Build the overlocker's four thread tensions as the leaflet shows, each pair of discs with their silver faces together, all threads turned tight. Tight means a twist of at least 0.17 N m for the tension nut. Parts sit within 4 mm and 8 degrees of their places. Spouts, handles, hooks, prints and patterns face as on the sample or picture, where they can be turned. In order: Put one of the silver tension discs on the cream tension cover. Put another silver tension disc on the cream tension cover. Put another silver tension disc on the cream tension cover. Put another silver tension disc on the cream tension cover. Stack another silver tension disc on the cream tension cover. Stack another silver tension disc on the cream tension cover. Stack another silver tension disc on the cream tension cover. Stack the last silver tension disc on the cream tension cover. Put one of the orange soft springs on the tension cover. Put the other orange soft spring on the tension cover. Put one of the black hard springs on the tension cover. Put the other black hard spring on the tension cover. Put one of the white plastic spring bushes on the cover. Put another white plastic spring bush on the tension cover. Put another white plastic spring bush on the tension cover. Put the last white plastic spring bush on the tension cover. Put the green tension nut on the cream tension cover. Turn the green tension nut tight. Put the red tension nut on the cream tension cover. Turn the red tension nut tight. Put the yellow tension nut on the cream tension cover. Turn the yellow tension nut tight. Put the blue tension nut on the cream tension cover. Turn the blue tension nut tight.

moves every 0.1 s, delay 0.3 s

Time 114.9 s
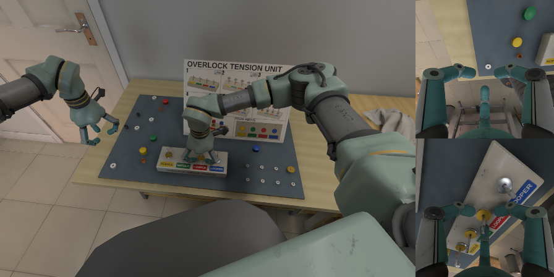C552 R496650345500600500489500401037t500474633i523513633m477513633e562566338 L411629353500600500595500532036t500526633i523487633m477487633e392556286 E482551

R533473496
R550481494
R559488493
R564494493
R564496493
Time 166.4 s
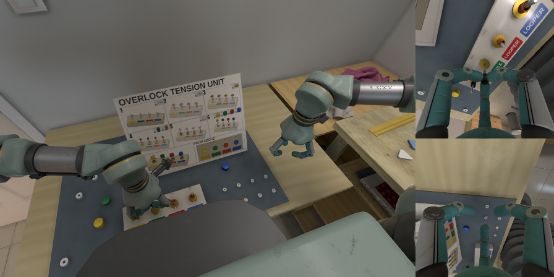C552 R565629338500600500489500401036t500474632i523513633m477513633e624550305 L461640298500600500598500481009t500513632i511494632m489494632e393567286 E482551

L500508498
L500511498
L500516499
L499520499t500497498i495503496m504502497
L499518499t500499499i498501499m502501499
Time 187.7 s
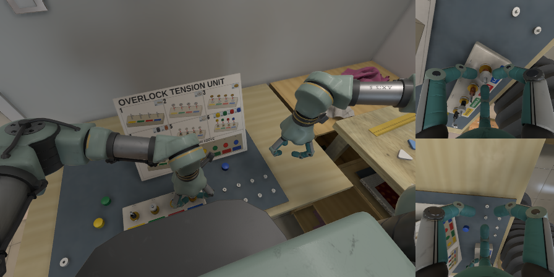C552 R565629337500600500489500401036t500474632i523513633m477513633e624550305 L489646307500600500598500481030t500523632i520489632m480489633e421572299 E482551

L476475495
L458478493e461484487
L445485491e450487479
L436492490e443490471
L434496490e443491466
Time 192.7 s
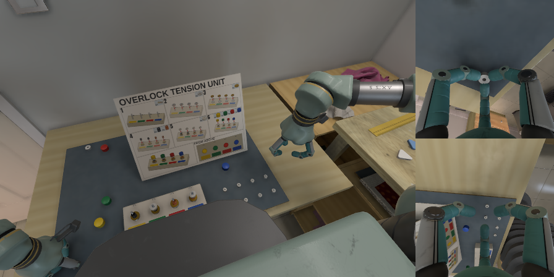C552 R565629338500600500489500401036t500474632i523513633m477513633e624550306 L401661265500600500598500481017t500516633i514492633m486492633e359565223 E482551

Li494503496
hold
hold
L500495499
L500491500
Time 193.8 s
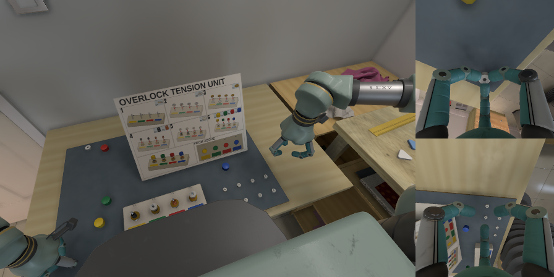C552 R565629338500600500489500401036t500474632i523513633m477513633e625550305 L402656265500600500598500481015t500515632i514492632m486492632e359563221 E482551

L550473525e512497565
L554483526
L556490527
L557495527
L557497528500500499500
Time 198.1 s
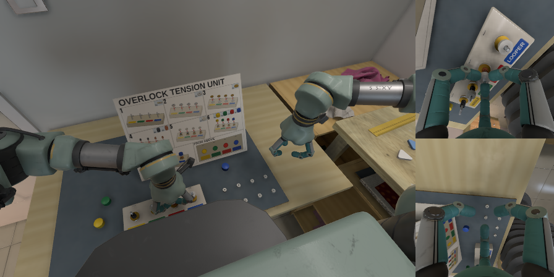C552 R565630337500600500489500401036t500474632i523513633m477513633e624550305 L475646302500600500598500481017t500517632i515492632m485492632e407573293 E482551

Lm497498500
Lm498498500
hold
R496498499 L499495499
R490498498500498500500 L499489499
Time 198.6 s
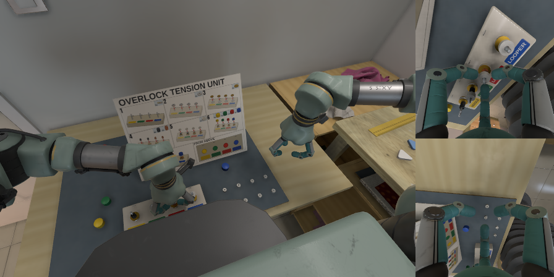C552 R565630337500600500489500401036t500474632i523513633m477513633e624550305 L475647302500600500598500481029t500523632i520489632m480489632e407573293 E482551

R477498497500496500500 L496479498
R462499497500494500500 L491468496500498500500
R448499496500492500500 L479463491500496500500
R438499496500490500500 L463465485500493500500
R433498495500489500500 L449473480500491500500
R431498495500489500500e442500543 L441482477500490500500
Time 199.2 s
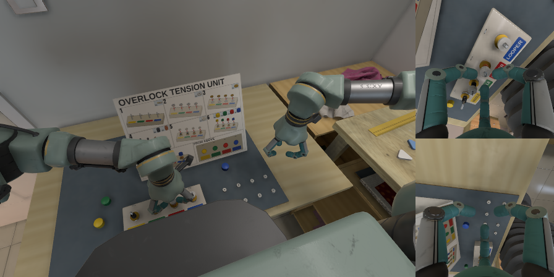C552 R556629337500600500494500400036t500474632i523513633m477513633e616551314 L473639302500600500598500482030t500523632i520489632m480488632e403566293 E482551

R432498495500490500500e437500539 L438489475500490500500
R433498495501490500500 L438495474500490500500
R433498495501489501500 L438497475500490501500
R433498495500489501500 L439498476500490501500
R432498496500489501500 L438499476499490501500
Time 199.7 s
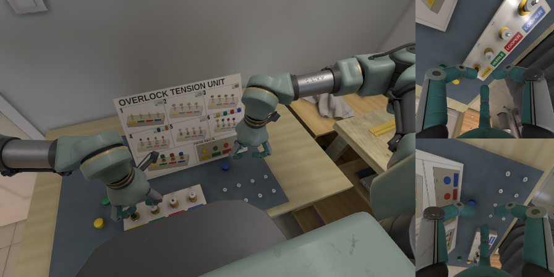C552 R530629336500600500509500400036t500474632i523513633m477513633e597551329 L453630294501600500600499494030t500523632i520489632m480488632e385560280 E482551

R432498496500489500500 L438499475499490500500
R433499495500489500500 L438499475500489500500
R433499495500489501500 L439499476500489500500
R436499495500490501500 L439499476500490501500
R440499496501490501500 L439499476500490501500
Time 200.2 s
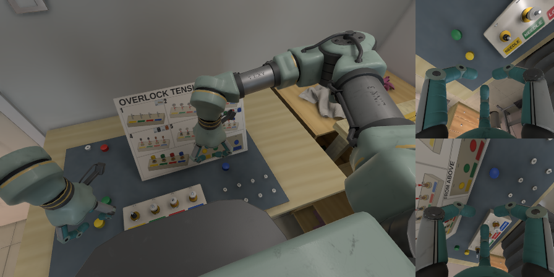C552 R497629334501600500527500404036t500474632i523513633m477513633e561552340 L423629283500600500599500511030t500523632i520489632m480488632e363556244 E482551

R451498497501492501500 L439499476500490501500
R465498498501494501500 L439499476500490500500
R480498499 L440498476500490500500
L440498476500490501500
L440498476500489501500
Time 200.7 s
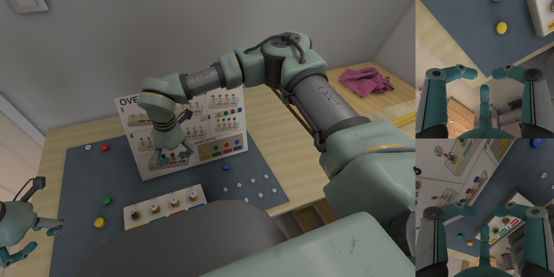C552 R472629333500600500540500408036t500474632i523513633m477513633e540553340 L399629274500600500597500525030t500523632i520489632m480488632e358554218 E482551

R501499500 L439498476500489501500
R501499499500500500500 L439498476500490501500
L439498476500490501500
L439499476500490500500
L439499476500490500500
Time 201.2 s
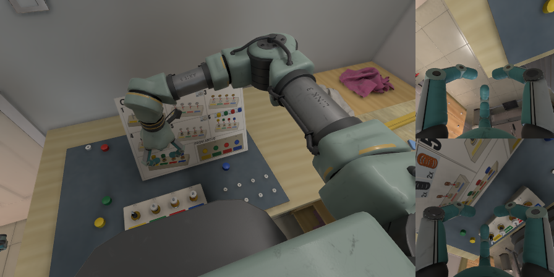C552 R467629333500600500543501410036t500474632i523513633m477513633e535553340 L371629263500600500591499541030t500523632i520489632m480488632e360552196 E482551

L442498477500490501500
L446498479500491501500
L455498482500492501500
L467498487
L481498492500497501500
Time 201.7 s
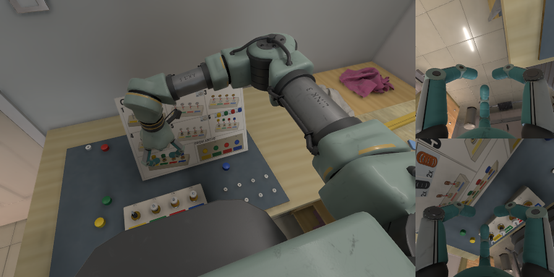C552 R467629333500600500543500410036t500474632i523513633m477513633e535553340 L341629252501600500583499555030t500523632i520489632m480488632e363551187 E482551

hold
hold
hold
hold
hold
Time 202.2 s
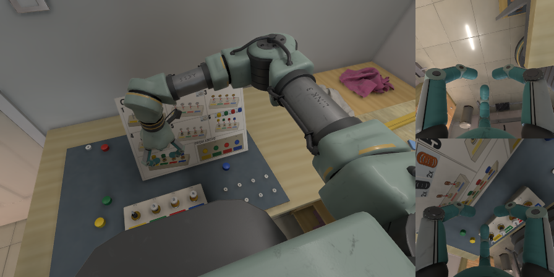C552 R467629333500600500543500410036t500474632i523513633m477513633e536553340 L329629248500600501580500561030t500523632i520489632m480488632e363551187 E482551

R502499500 L502498500
R503499500 L503498500
hold
hold
L502498499
hold
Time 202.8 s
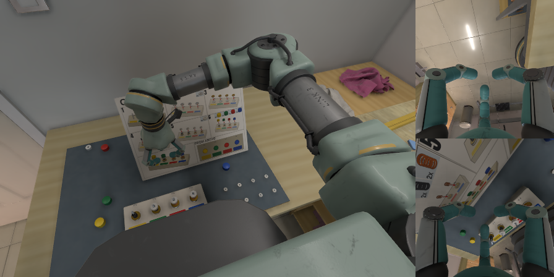C552 R468629333500600500543500410036t500474632i523513633m477513633e536553340 L330629248500600500580500561030t500523632i520489632m480488632e363551187 E482551

hold
B499501498
B496503489
B492507476
B487512461
B483517448
B480521438
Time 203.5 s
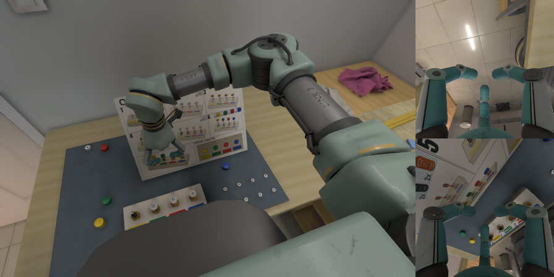C552 R467629333500600500543500410036t500474632i523513633m477513633e536553339 L330629247500600500580500561030t500523632i520489632m480488632e363551187 E482551

B478523431
B476524426
B476525424
B477524426
B478522431
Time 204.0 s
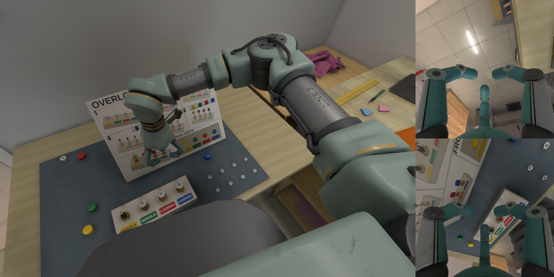C552 R467629333500600501543500410036t500474632i523513633m477513633e535553340 L330629247500600501580500561030t500523632i520489632m480488632e363551187 E482551

B480520439
B484517450
B488512462
B492507476
B496503489
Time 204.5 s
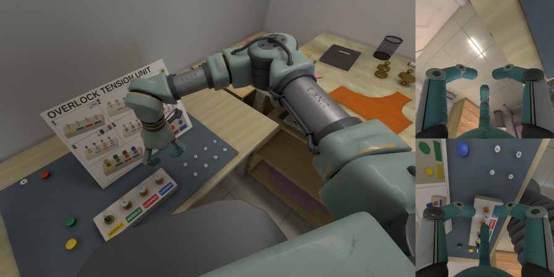C552 R467629333500600500543500410036t500474632i523513633m477513633e536553340 L330629248500600500580500561030t500523632i520489632m480488632e363551188 E482551

B497502491
B493504480
B487507464
B482510450
L501498496500500500500 B479513440
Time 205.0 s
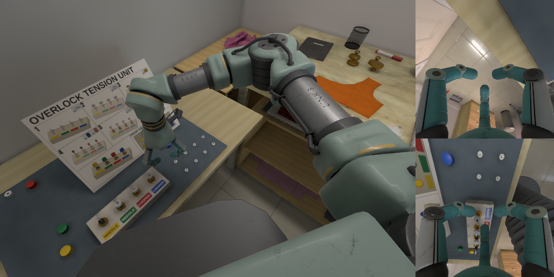C552 R468629333500600500543500410036t500474632i523513633m477513633e536553340 L330629248500600500579500561030t500523632i520489632m480488632e363551188 E482551

B476515432
B474516427
L501499501 B474516424
B475516425
B476515430
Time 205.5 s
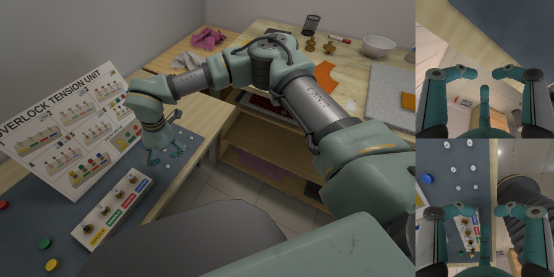C552 R467629333500600501543501410036t500474632i523513633m477513633e535553340 L330629247500600500580500561030t500523632i520489632m480488632e363551187 E482551

R501499500 B478513437
B481511447
B486508459
B491505474
B496502488
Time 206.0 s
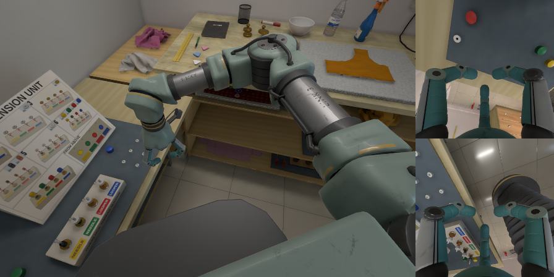C552 R467629333500600500543500410036t500474632i523513633m477513633e538553339 L330629248500600500580500561030t500523632i520489632m480488632e362551189 E482551

hold
hold
hold
hold
E501500
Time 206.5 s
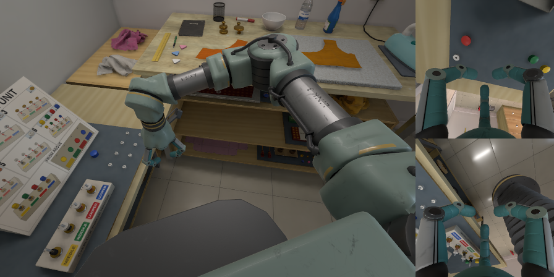C552 R467629334500600500543500410036t500474632i523513633m477513633e536553340 L330629248500600500580500561030t500523632i520489632m480488632e363551188 E482551

E514499
E539497
E573494
E606492
E632490
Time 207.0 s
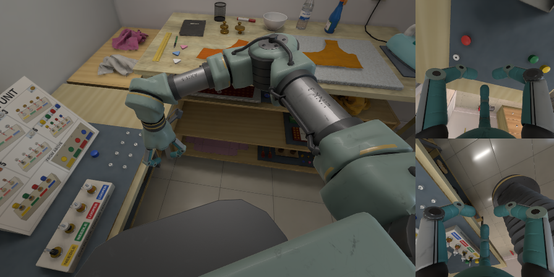C552 R469629333500600500542500409036t500474632i523513633m477513633e537553340 L330629250500600500580500560030t500523632i520489632m480488632e362551189 E482551

E646489
E648488
E637489
E614491
E581494
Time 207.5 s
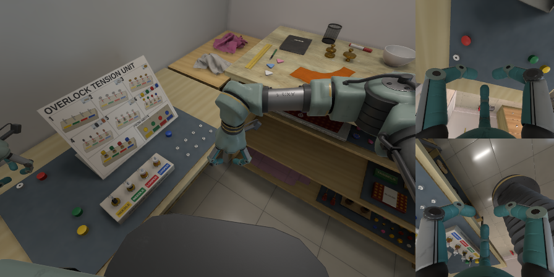C549 R535630333500600500481500402036t500474632i523513633m477513633e595554298 L374630344500600500600500502030t500523632i520489632m480488632e365552276 E518549

E546497
hold
hold
hold
hold
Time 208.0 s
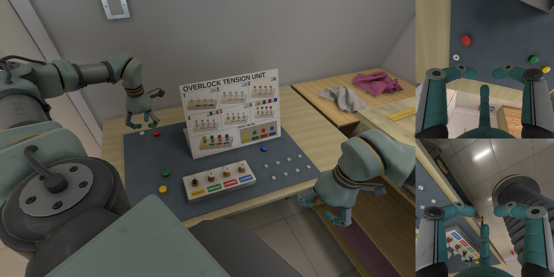C547 R581631303500600500437500423036t500474632i523513633m477513633e617555245 L445631391500600500589500454030t500523632i520489632m480488632e405553335 E546547

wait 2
L497500502
L493503507
L486509516
L480514524
L474521531
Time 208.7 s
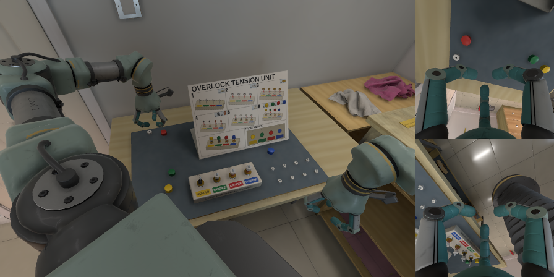C547 R582631302500600500436500423036t500474632i523513633m477513633e617555243 L447631392500600500588500453030t500523632i520489632m480488632e407553337 E547546

L471527534
L474531530
L479532523
L487526514
L493519506
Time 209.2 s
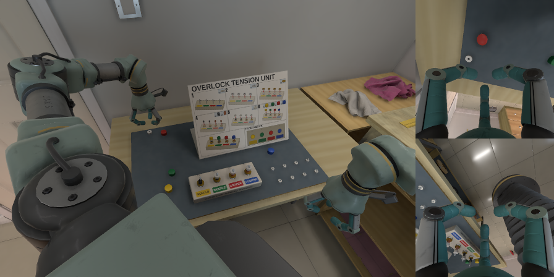C547 R582631302500600500436500423036t500474632i523513633m477513633e617555243 L438639403500600500588499453030t500523632i520489632m480488632e412555342 E547546

hold
hold
L500499498
hold
hold
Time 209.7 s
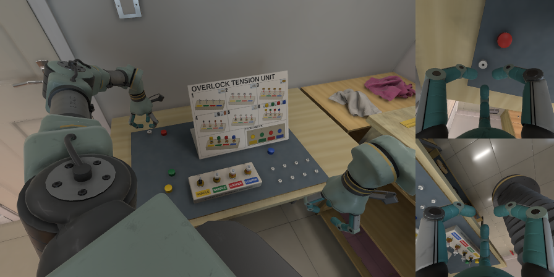C547 R582631302500600500436500423036t500474632i523513633m477513633e617555243 L432650410500600500588500453030t500523632i520489632m480488632e420560347 E547546

hold
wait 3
L500501499
L500506500
L500515501
L500521502
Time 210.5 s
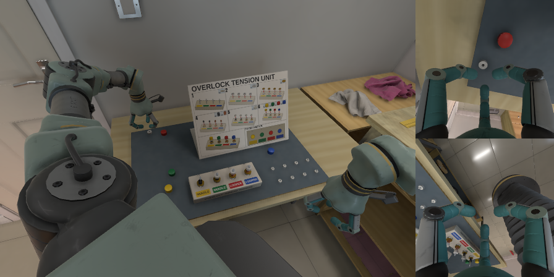C547 R582631302500600500436500423036t500474632i523513633m477513633e617555243 L432651410500600500588500453030t500523632i520489632m480488632e421560347 E547546

L501523501
L501521500t500495500i497502500m503502500
L500515499i496502500m504502500
L500509498t500495500m504502500
L500504498t500497500i496502500m504503500
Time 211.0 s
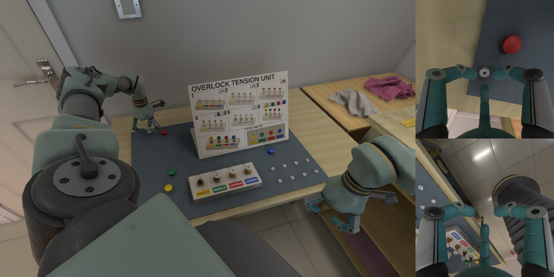C547 R582631302500600500436500423036t500474632i523513633m477513633e617555243 L432660411500600500588500453028t500522632i519489632m480488632e426566349 E547546

Lt500497500i496502500m504503500
Lt500497500i496502500m504503500
Lt500501500i499500500m501500500
L500498498t500500499i497501498m503502498
Lt500497498i495503496m506503496
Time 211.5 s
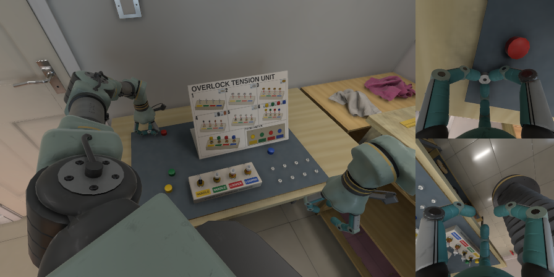C547 R582631302500600500436500423036t500474632i523513633m477513633e617555243 L432663411500600500588500453017t500516632i514492633m486492633e428568350 E547546

Lt500495497i493504495m507504495
Li494503496
hold
hold
L500494498
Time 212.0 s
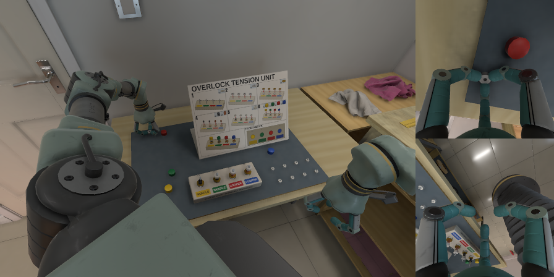C547 R582631302500600500436500423036t500474632i523513633m477513633e617555243 L432663411500600500588500453015t500516632i513493631m486492632e428568350 E547546

L500489498t500497498i495503497
L501480497
L503470495500499500500
L509459488500498500500
L516452480500497500500
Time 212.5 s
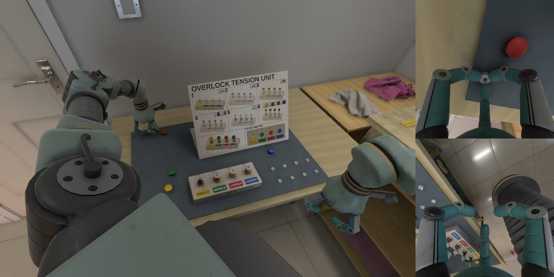C547 R582631302500600500436500423036t500474632i523513633m477513633e617555243 L432661411500600500588500453015t500516632i513493631m486492632e427567349 E547546

L524454469500496500500
L531461461500496500500
L537473455500496500500
L540482452500496500500
L542490451500495500500
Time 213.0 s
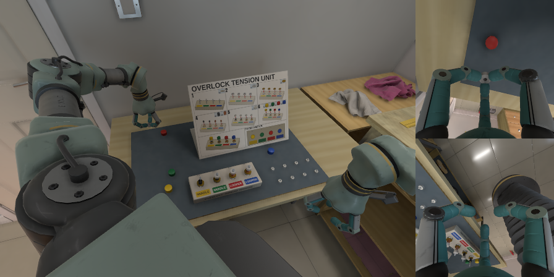C547 R582631302500600500436500423036t500474632i523513633m477513633e617555243 L439644404500600500590500456015t500516632i514493631m487492632e416557344 E547546

L542494450499495499500
L542497450499496499500
L541498449499496499500
L541499449500496500500
L542499449500496500500
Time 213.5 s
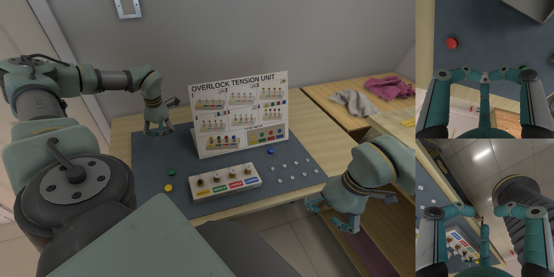C547 R582631302500600500436500423036t500474632i523513633m477513633e617555243 L456638383500600501593500463015t500516632i514493631m487492632e408554338 E547546

L542499450500496500500
L542499450499496500500
Re500501502 L542500450499495500500e527506520
L541500450499495499500e533506522
L538502453500496499500t500496498m505504496
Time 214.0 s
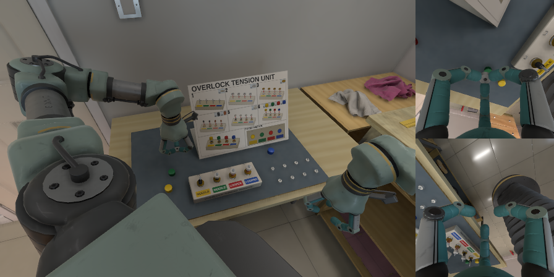C547 R582631302500600500436500423036t500474632i523513633m477513633e617555243 L475638362500600501595500468015t500516632i514493631m487492632e411555341 E547546

L534504458500497500500
L525505468500497500500
L516506479
L507504489
hold
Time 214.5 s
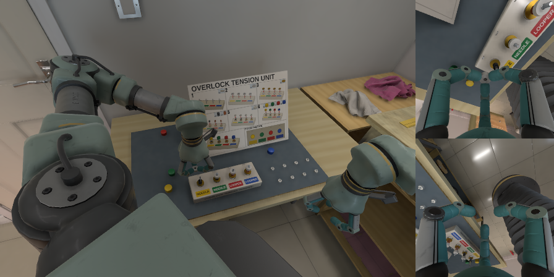C547 R582631302500600500436500423036t500474632i523513633m477513633e616555243 L493640340500600500597500474015t500516632i513493631m486493632e427559351 E547546

hold
hold
hold
hold
hold
hold
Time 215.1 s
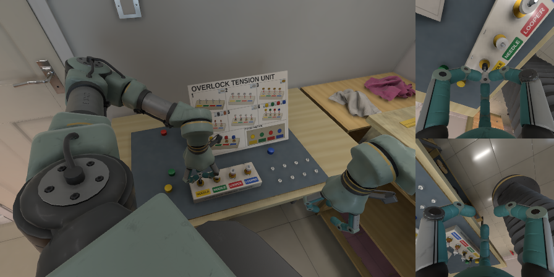C547 R582631302500600500436500423036t500474632i523513633m477513633e617555243 L495641338500600500597500475015t500516632i513493631m486493632e430560352 E547546

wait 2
L500500499
L500501499
L500502499
L500503499
L500504499
L500506499
L500508498
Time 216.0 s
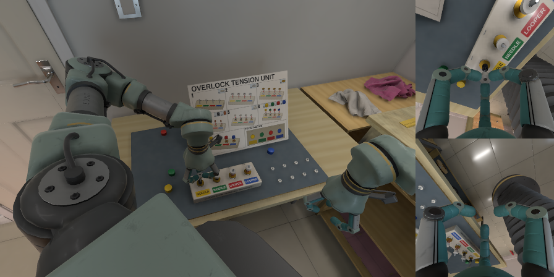C547 R582631302500600500436500423036t500474632i523513633m477513633e617555243 L495642338500600500597500475015t500516632i513493631m486493632e430560352 E547546

L500510498t500497498i497502498m504503497
L499510498t500499499i499501499m501501499
L500508499t500501500i501500500m499500500
L500505499t500502500i502499500m498499500
Lt500503500i503498500m497498500
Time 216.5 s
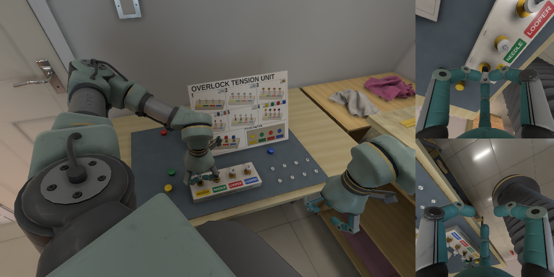C547 R582631302500600500436500423036t500474632i523513633m477513633e617555243 L495645338500600500597500475015t500516632i513493631m486493632e430562352 E547546

Lt500504500i504498500m496498500
Lt500505500i504497500m496497500
hold
L500497499i502498501
L500493499t500501501
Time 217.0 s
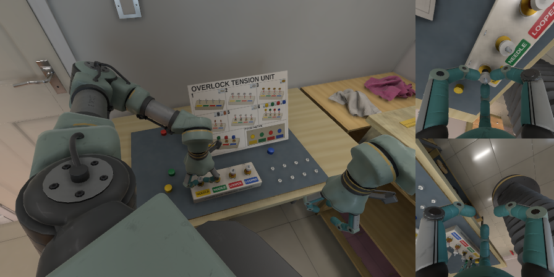C547 R582631302500600500436500423036t500474632i523513633m477513633e617555243 L495648338500600500597500475022t500520632i517491632m483491632e431563352 E547546

L500487499
L499477499500498500500
L496468501500494500500
L487462506500482500500
L477462513500468500500
